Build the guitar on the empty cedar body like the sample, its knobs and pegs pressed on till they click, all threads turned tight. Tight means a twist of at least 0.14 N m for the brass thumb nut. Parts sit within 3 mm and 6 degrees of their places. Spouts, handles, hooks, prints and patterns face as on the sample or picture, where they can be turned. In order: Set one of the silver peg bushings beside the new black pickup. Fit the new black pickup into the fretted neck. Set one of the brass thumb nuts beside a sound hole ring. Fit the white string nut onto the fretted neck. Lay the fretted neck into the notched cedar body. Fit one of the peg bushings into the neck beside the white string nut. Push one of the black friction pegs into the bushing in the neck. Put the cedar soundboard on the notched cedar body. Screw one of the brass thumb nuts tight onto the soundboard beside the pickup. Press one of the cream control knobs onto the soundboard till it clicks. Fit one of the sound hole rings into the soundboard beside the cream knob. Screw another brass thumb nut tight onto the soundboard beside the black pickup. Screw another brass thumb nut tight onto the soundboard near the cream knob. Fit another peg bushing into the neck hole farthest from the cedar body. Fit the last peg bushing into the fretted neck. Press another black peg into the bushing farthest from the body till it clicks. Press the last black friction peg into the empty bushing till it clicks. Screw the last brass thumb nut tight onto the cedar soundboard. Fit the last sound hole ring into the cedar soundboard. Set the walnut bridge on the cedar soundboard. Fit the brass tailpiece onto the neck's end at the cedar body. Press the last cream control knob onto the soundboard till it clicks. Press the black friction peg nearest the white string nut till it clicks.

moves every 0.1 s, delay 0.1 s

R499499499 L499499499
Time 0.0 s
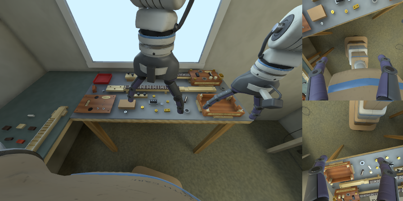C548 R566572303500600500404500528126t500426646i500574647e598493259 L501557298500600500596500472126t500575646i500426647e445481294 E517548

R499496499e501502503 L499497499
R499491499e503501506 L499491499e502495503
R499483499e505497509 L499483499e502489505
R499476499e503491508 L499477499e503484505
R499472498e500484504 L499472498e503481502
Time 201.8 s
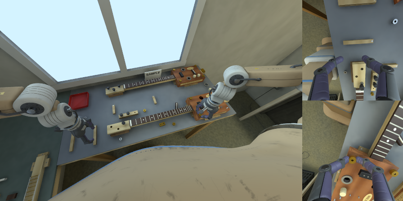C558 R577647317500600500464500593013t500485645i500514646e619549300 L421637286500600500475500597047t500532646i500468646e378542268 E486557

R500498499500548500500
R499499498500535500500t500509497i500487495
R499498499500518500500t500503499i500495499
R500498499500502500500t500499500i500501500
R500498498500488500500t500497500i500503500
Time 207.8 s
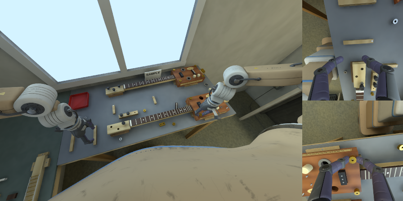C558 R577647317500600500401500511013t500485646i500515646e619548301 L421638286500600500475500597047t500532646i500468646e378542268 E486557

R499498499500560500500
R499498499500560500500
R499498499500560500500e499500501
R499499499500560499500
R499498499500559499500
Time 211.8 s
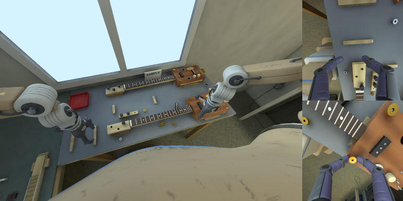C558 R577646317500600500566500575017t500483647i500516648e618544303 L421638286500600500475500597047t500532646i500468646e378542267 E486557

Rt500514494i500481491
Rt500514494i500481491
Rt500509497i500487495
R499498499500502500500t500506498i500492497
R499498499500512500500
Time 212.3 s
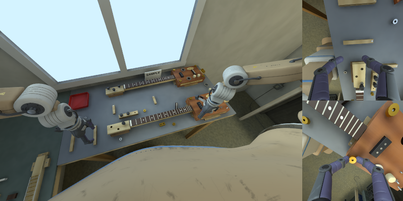C558 R577647317500600500566500575014t500485646i500515647e617544303 L421638285500600500475500597047t500532646i500468646e378542267 E486557

R500498499500525500500e500499501
R500498499501542500500
R499498499501554500500
R499499499500559500500i500491496
R500499499500561500500t500508497i500488495e499501501
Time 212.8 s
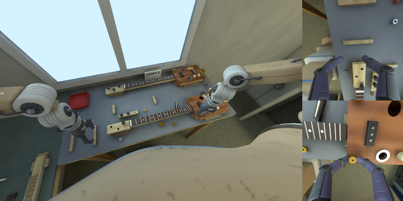C558 R577646317500600500598500517014t500485646i500516647e618544303 L421637286500600500475500597047t500532646i500468646e378542267 E486557

R500498499500561500500t500509497i500486495
R499498498500560500500t500510496i500485494
R499498498500560500500t500512495i500483493
R499498499500560500500t500513495i500481492
R499498499500560500500e498502501
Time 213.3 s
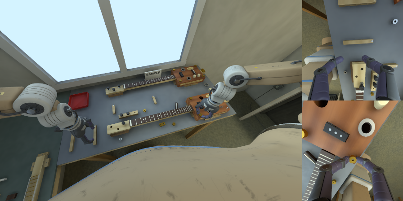C558 R577646317500600500559500419013t500485646i500515646e618546302 L421637285500600500475500597047t500532646i500468646e378542267 E486557

R499498498500560499500t500512495
R499498498500560500500
R499498499500560500500
R499498499500559500500e498500502
R499498499500560500500
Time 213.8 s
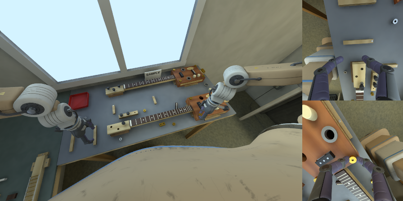C558 R577647317500600500455500411013t500485646i500515646e619547301 L421637285500600500475500597047t500532646i500468646e378542267 E486557

R499498499500560500500
R499498499500561500500
R499498499500560500500
R499498499500560500500
R499498499500560500500e499500501
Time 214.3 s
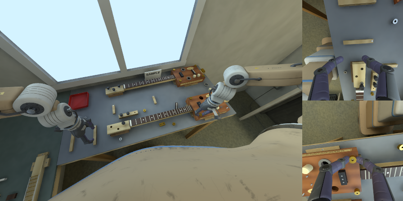C558 R577646317500600500400500499013t500485646i500515646e619548301 L421637286500600500475500597047t500532646i500468646e378542267 E486557

R499498499500562500500
R499498499500560500500
R499498499500560500500
R500498499500561500500
R500499499500559500500e499500501
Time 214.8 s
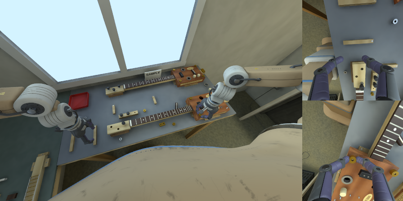C558 R577647317500600500455500589013t500485646i500515646e620550300 L421638286500600500475500597047t500532646i500468646e378542268 E486557

R499498499500548500500
R499498499500535500500t500510496i500486494
R500499499500518500500t500503499i500495499
R500498499500502500500t500499500i500501500
R499498499501488499500t500497500i500503500
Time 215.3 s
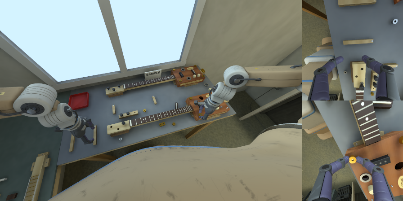C558 R577647317499600500517501599014t500484646i500515647e620550300 L421637286500600500475500597047t500532646i500468646e378542268 E486557

R499499499501476500500t500496500i500504500
R500499499500461500500
R500498498500447500500
R499498498500441500500i500502500
R499498499500439500500e497496504
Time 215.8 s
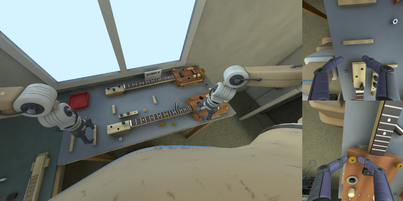C558 R577646317500600500453500588023t500480646i500519647e620550300 L421637286500600500475500597047t500532646i500468646e378542267 E486557

R500498499500440500500t500499500
R500498499500440500500
R500499498500439500500
R500499499500439500500
R500499499500441500500e497497504
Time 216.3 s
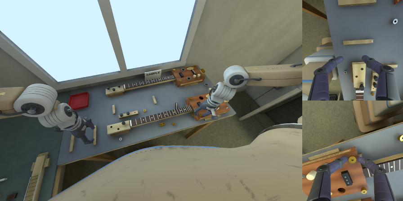C558 R577647317500600500400500498025t500479646i500520646e619549301 L421638286500600500475500597047t500532646i500468646e378542267 E486557

R499498499501440500500
R499498499501439500500
R500499498500441500500
R500499499500441500500e497496504
R499498499500441500500
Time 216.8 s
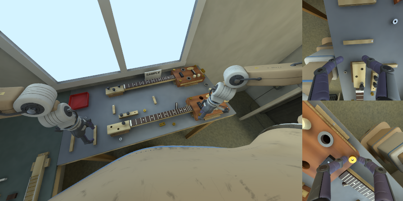C558 R577647317500600500456499410024t500479646i500520646e619547301 L421637286500600500475500597047t500532646i500468646e378542268 E486557

R499498499500439500500
R500499498500440500500
R500499498501440500500
R500498499501441500500e497497503
R500498499500440500500
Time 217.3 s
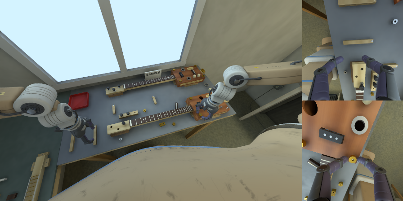C558 R577646317500600500561500421024t500479646i500520646e619546302 L421637286500600500475500597047t500532646i500468646e378542267 E486557

R499498499500440500500
R499499499500440500500
R499499499500439500500e497496504
R500498499500440500500
R500498498500441500500t500506500i500495500
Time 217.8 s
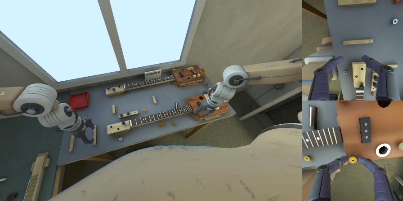C558 R577647317500600500598500519024t500479646i500520646e618545303 L421638286500600500475500597047t500532646i500468646e378542267 E486557

R500499498500452500500
R500499499500465500500t500506500
R499498499500481500500i500495500
Rt500505498i500493498
R500499499t500510495i500486494
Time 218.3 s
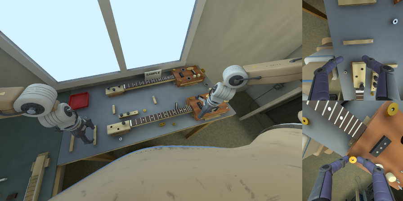C558 R577646317500600500566500575016t500484647i500517647e617544304 L421638286500600500475500597047t500532646i500468646e378542268 E486557

Rt500514494i500480491
hold
hold
R500498499500512500500t500519491i500473486
R500498499500526500500t500523488i500468482e499497502
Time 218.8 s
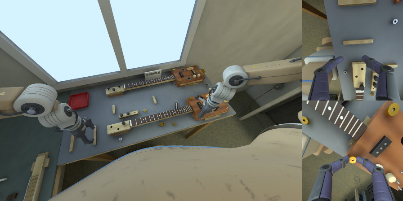C558 R577647317500600500571500570013t500485646i500515646e618544303 L421638286500600500475500597047t500532646i500468646e378542267 E486557

R500498499501542500500i500468482
R499498499501553500500t500523488
R500498499500559500500
R500498499500558500500
R500498499500550500500
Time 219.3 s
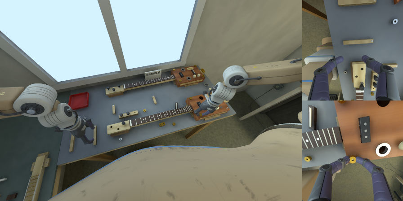C558 R577647317500600500600500496012t500486645i500515646e618545303 L421637286500600500475500597047t500532646i500468646e378542267 E486557

R500498499500540500500
R499498499500534500500
R499498498500533500500e498499502
R499498499500533500500
R499498499500533500500
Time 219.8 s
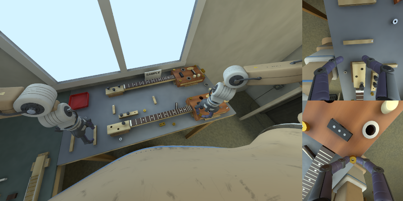C558 R577647317500600500568500427012t500486645i500515646e618546302 L421638286500600500475500597047t500532646i500468646e378542267 E486557

R499498498500533500500
R499498498500534499500
R500498498500533499500
R499498499500532500500
R499498498500533500500
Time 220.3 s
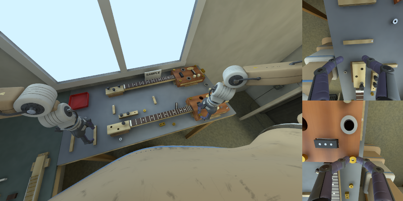C558 R577647317500600500520500402012t500486645i500515646e618547302 L421638285500600500475500597047t500532646i500468646e378542267 E486557

R499498499501533500500
R499498499501533500500e499500501
R499498499500534500500
R499498499500533500500
R499498499500533500500
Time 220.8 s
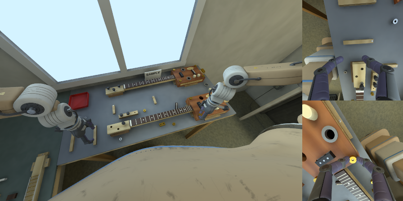C558 R577647317500600500460500408012t500486645i500515646e619547302 L421637286500600500475500597047t500532646i500468646e378542267 E486557

R499498498500534500500
R499498498500533500500
R499498499500533500500e498499502
R499498499500533500500
R499498499500533500500
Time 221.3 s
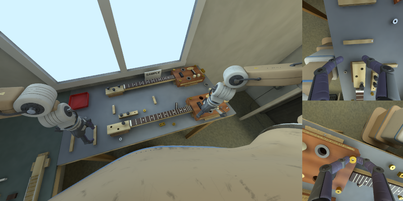C558 R577647317500600500414500448012t500486645i500515646e619548301 L421638286500600500475500597047t500532646i500468646e378542267 E486557

R499498499500533500500
R499498498500534500500
R499498499500533500500
R499498499500533500500
R499498498500533500500
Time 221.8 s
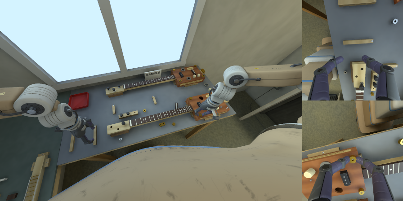C558 R577647317500600499400500507012t500486645i500514646e619549301 L421638285500600500475500597047t500532646i500468646e378542267 E486557

R499498498500534500500e498499502
R499498499500534499500
R499498499500534499500
R499498499501532500500
R499498499501525500500
